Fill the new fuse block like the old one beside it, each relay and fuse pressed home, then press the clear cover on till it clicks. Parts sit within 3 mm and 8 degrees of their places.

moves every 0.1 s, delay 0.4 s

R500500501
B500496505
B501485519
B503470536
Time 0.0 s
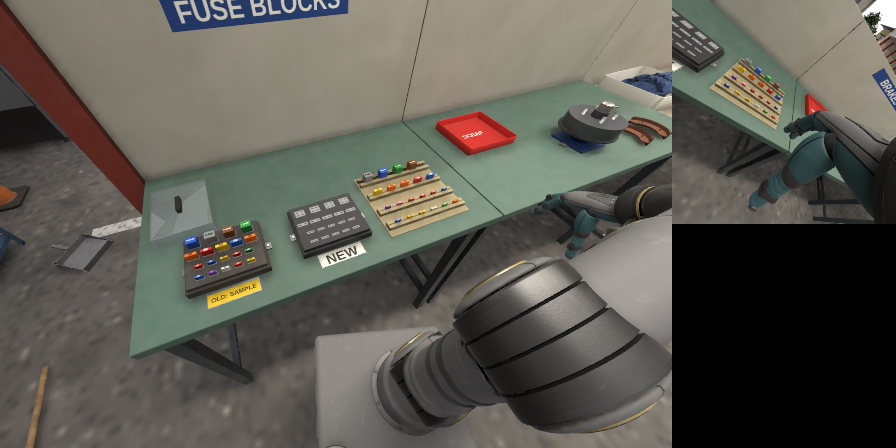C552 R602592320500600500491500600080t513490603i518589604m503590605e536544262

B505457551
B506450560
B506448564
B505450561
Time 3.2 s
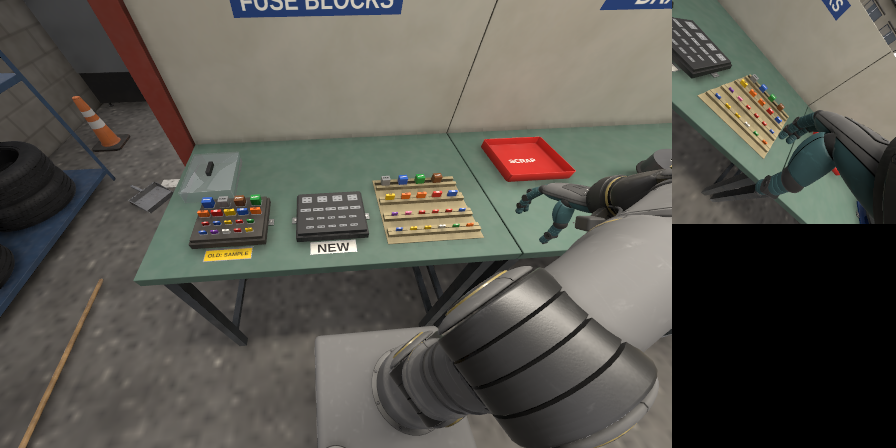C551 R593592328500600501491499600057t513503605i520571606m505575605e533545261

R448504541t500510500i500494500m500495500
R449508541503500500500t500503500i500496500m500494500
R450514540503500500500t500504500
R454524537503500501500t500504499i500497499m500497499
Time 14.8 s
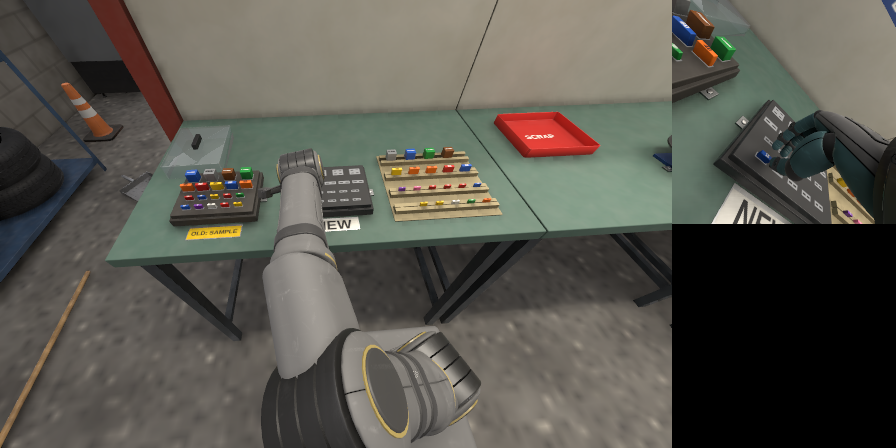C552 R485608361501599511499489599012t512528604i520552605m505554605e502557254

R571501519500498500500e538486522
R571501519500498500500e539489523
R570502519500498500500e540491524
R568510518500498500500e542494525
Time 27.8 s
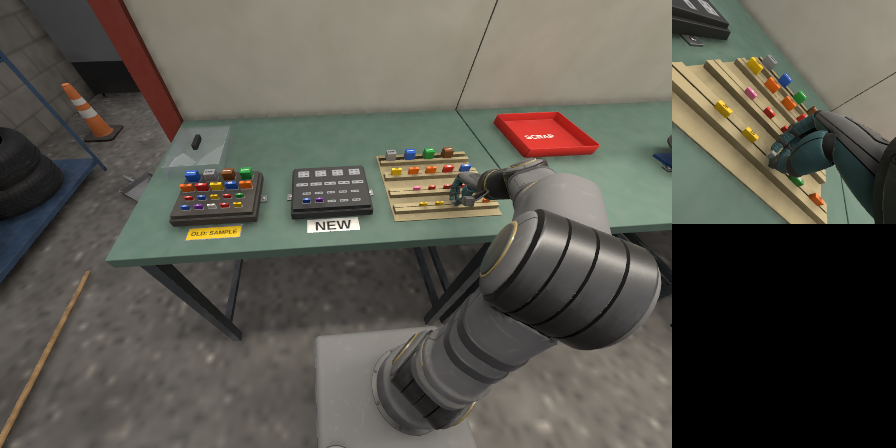C552 R578620364499599511492489599003t513531605i520547605m505547606e543547273

Rt501512496i499495498
hold
hold
hold
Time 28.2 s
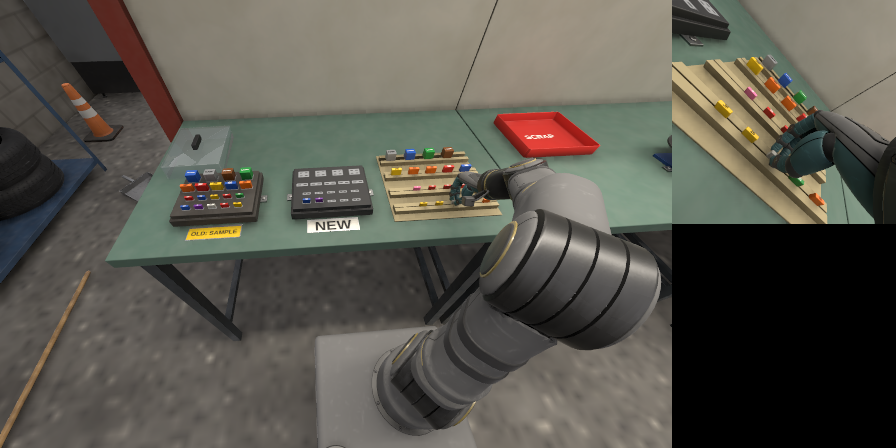C552 R578620364499599511492489599001t513533604i520547605m505546605e543547273

hold
R500497500
R500491500
R498483500
R495474501
R483469500
R467469500
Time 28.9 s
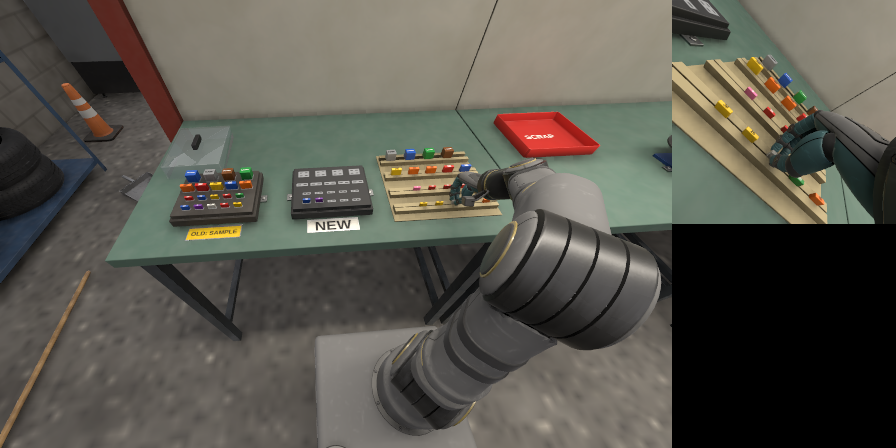C552 R577619362499599511493489599001t513533604i520547605m505547605e542547271

R452475499
R442485499e470500479
R437493498
R436498498
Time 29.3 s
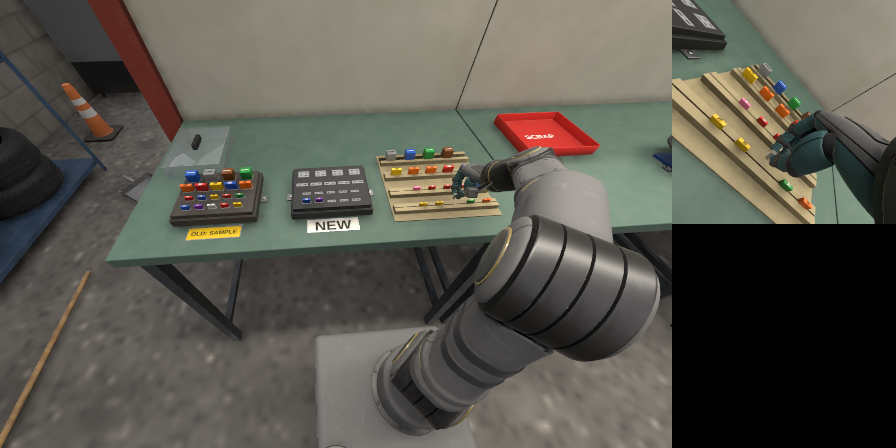C552 R576612362499599511493489599001t513533604i520547605m505547605e539547269

R436500498
R436501499
R436500499
R436500499
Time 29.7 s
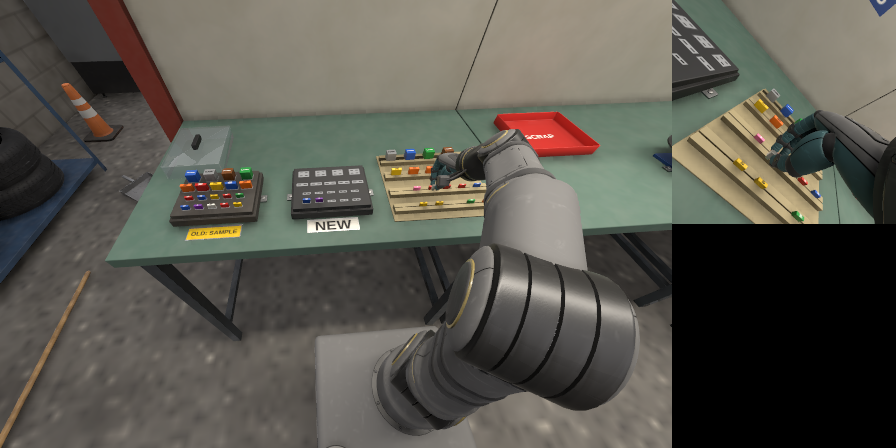C552 R558606364499599511492489599001t513533604i520547605m505547605e531547264

R436500498
R436500498e479506492
R437500499e477507494
R438501499
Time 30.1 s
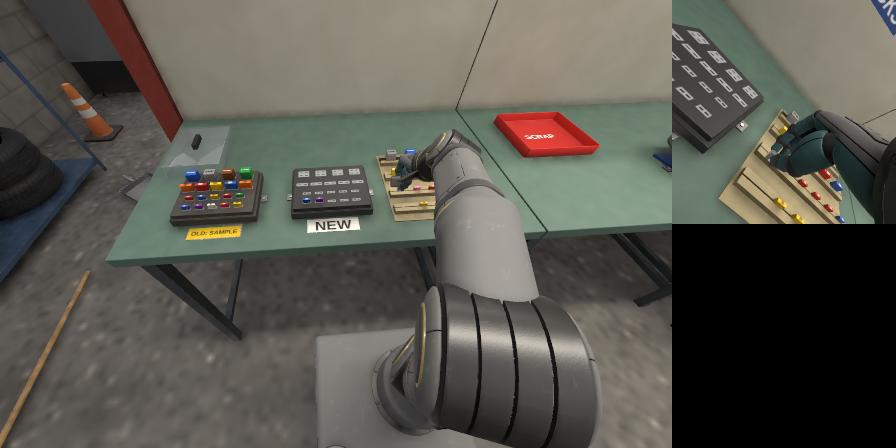C552 R537606363499599511492489599001t513533604i520547605m505547605e524548258

R445504499
R455508499
R469511500
R484514500
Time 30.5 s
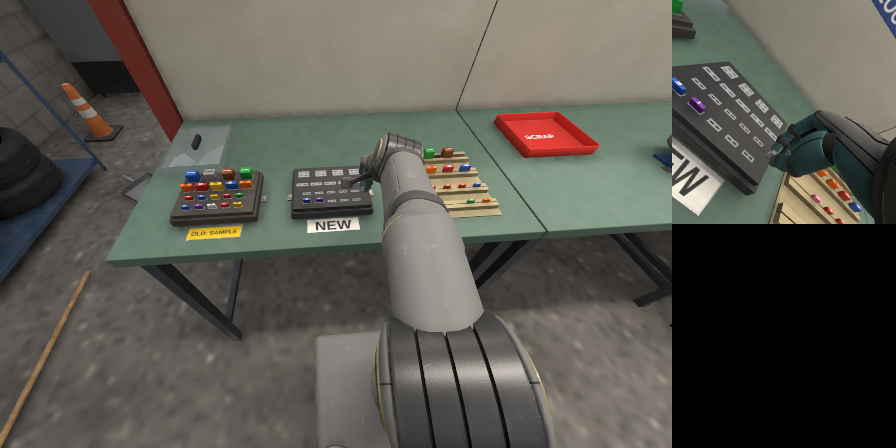C552 R512606363499599511492489599001t513533604i520547605m505547605e515551255

R494512500
hold
hold
hold
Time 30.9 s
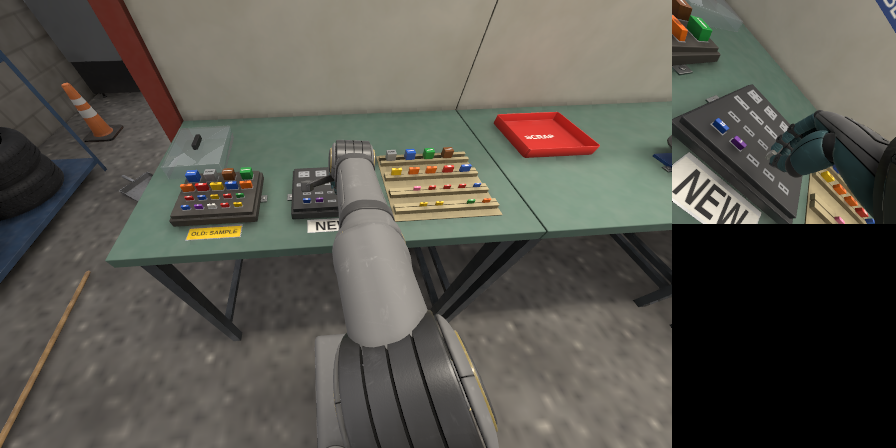C552 R498609362499599511492489599001t513533604i520547605m505547605e511552255

hold
R501501500500499501500t501513495m499494497
R501503500501499502500t501514494i499493497m499493497
R501506500
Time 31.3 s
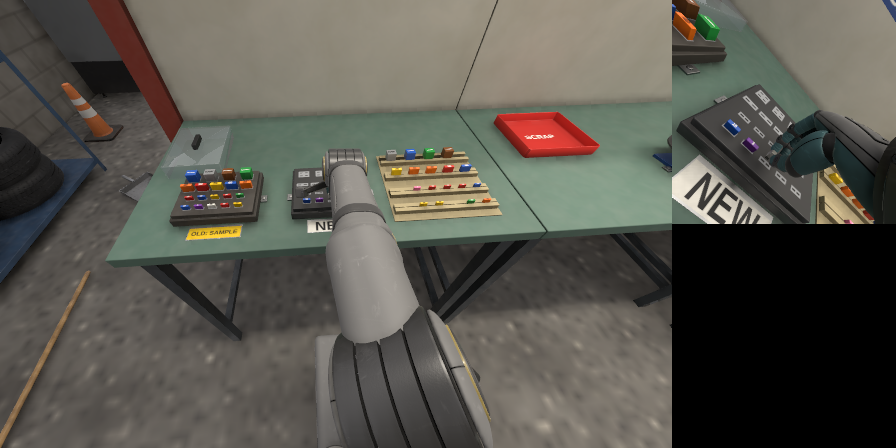C552 R497611362499599511492489599001t513533604i520547605m505547605e511552255

R501508500
R500508500500499500500
R501507500
R501506500
hold
